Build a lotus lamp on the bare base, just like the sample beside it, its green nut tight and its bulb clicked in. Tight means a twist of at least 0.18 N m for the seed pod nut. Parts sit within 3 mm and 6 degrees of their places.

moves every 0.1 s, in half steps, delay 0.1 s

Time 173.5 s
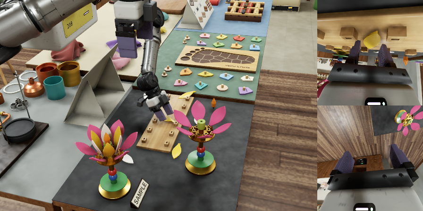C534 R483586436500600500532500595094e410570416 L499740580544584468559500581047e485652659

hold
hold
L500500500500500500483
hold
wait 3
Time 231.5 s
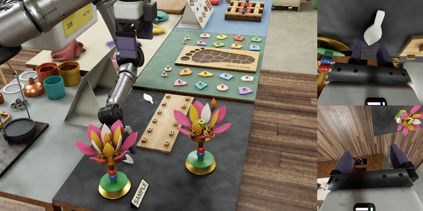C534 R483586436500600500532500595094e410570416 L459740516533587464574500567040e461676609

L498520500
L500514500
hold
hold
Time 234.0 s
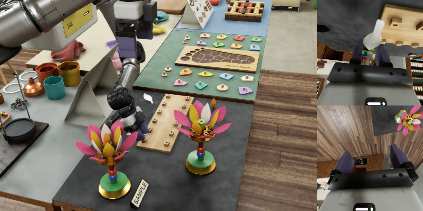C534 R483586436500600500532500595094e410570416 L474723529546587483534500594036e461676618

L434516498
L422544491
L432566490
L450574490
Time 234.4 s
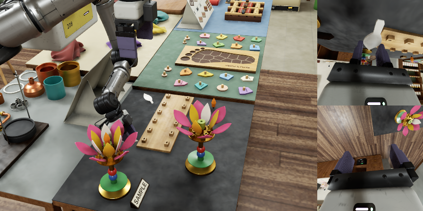C534 R483586436500600500532500595094e410570416 L459732528547587486530500595036e451679614

L474562493e481504481
L492542498
L502526500
L500516502
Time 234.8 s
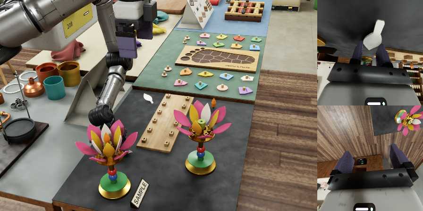C534 R483586436500600500532500595094e410570416 L456742527547587485530500595036e448680611

L498508502
hold
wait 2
L500500500500500500511
hold
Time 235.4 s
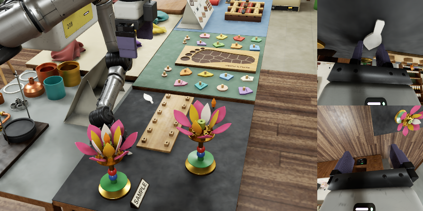C534 R483586436500600500532500595094e410570416 L456743527547587485531500595036e448680611

hold
hold
hold
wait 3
L492486502500500502500
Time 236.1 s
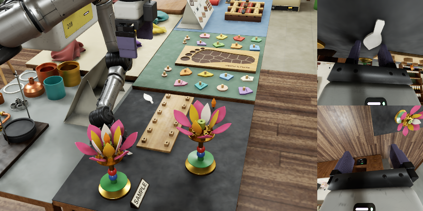C534 R483586436500600500532500595094e410570416 L456743527547587485531500595047e448680611

L486474503502500508500
L486480505507500524500
L492494504515500539500
L494498502518498553500e523494485
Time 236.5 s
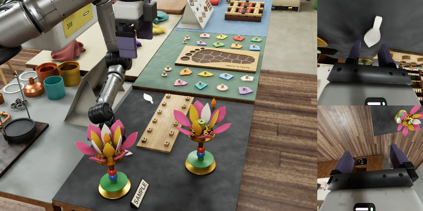C534 R483586436500600500532500595094e410570416 L453739528535593488530500595047e448680612

L492496500522498565500
L492494504523500571500
L490494504523500573500
L488492502523500573500
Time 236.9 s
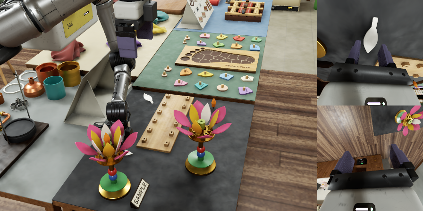C534 R483586436500600500532500595094e410570416 L451739529488599504530500595047e453678606

L492488502521500571500
L494486502522500567500
L494488502520500561500
L496492500516500549500
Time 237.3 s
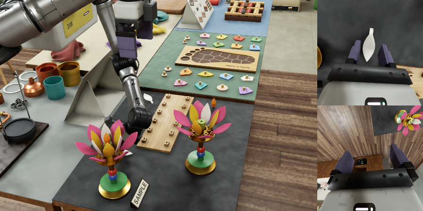C534 R483586436500600500532500595094e410570416 L450736529440578519530500595047e456675594

L498494500511500534500
L500496500505500516500
L500500500502500504500
hold
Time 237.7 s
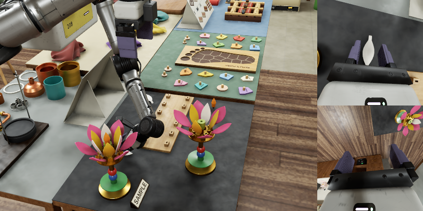C534 R483586436500600500532500595094e410570416 L449735529425562523530500595047e457673588

hold
hold
Le518496505
Le530492507
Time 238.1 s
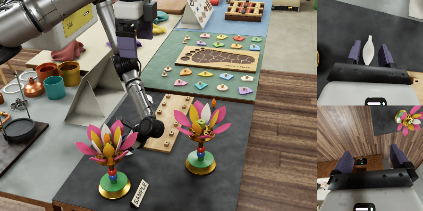C534 R483586436500600500532500595094e410570416 L449735529425562523530500595047e459672588

Le532490507
Le530490505
L500504500e524490501
L498518502e508492490
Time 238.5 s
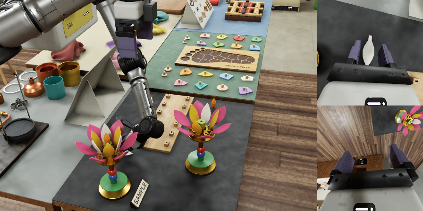C534 R483586436500600500532500595094e410570416 L449736529425562523530500595047e465670589

L498528502e497494482
L498530500
L500522500
L500510500
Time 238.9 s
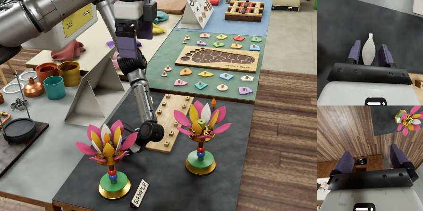C534 R483586436500600500532500595094e410570416 L449741529425562523530500595047e464669585

hold
hold
L500500500500500500483
hold
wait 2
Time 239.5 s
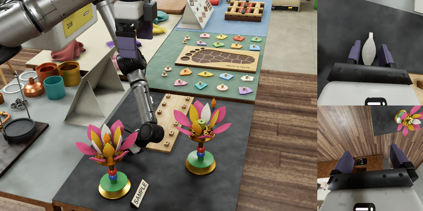C534 R483586436500600500532500595094e410570416 L449742530425562523530500595043e464669585

hold
hold
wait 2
L502474498
L508446496498500498500
